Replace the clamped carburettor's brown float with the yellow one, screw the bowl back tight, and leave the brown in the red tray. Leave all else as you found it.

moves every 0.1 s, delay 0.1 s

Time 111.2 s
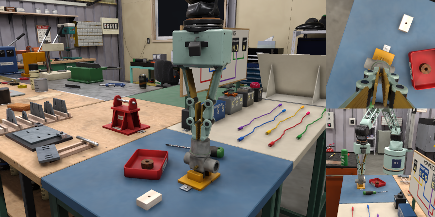C514 R521556409500600500416500554007e426409380

R501500501501544500500
R501500501501543499500
R501500500500544499500
R501500501500543500500
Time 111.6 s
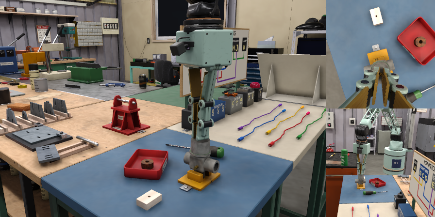C514 R521556409500600500470500595007e426409379

R501500501500543500500
R501500500500543500500
R501500500500544500500
R501500500501544500500
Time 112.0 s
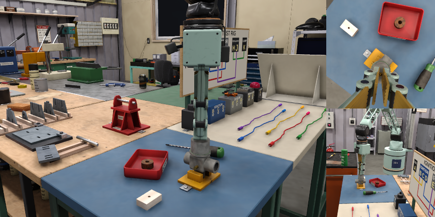C514 R521556409500600499524501597007e426409380

R501500500500544499500
R501500500500543499500
R501500500500543499500
R501500500501543500500
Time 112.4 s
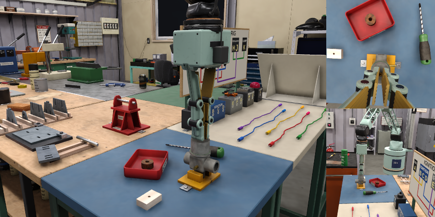C514 R521556409500600499576500565007e426409380

R501500500500543500500
R501500500500543500500
R500500500500543499500
R500500500500544499500
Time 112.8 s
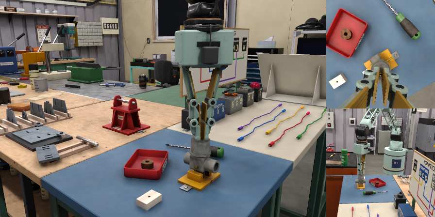C514 R521556409500600500600500501007e426409380

R500500500500544500500
R500500500500544500500
R500500500500544500500
R500500500500543500500
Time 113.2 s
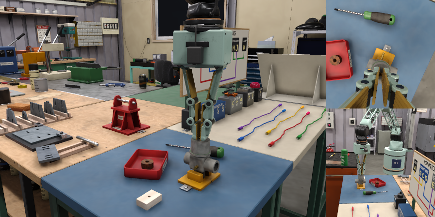C514 R521556409500600500585500448007e426409380

R500500500501542500500
R500500500500529500500
R500500500500513500500
hold
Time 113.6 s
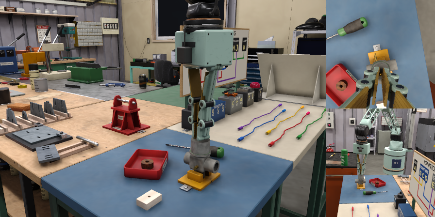C514 R522556409500600500546500411007e426409379

hold
R500500500500499500508
hold
hold
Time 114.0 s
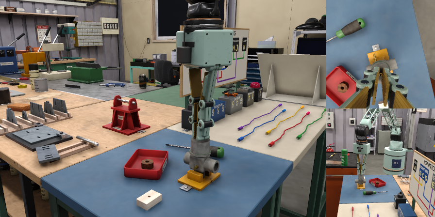C514 R522556409500600500544500410011e426409379

hold
R500500500500499500500
R500500500500486500500
R500500500500470500500
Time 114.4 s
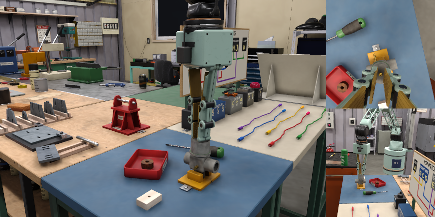C514 R522556409500600500546500411015e426409379

R500500500500459500500
R500500500500456500500
R500500500500456500500
R500500500500457500500
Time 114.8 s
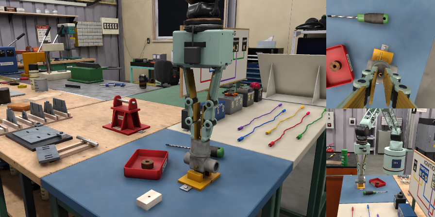C514 R522556409500600500590500457015e426409380

R500500500500457500500
R500500500500457500500
R500500500500456500500
R500500500500456500500
